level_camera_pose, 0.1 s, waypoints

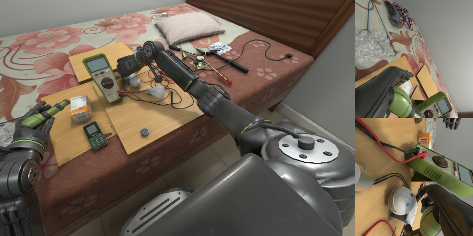R -239 411 593, -34 68 65, -86 5 -51, 39, tips 15 10 116, 15 84 116, 6 45 64, -10 42 56, -22 41 51. L -364 306 292, 26 0 96, 91 -34 -25, 96, tips 15 12 123, 21 -106 124, 4 -106 125, -13 -107 122, -28 -104 102. Camera 979, 0 79 62, 100 0 0
R440603398466568565414505449039t500500500i500500500m500500500r500500500l500500500 L409576323526500596591466475096t500500500i500500500m500500500r500500500l500500500

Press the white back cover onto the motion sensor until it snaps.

R440601398466568565414505450039m500499505r500499504
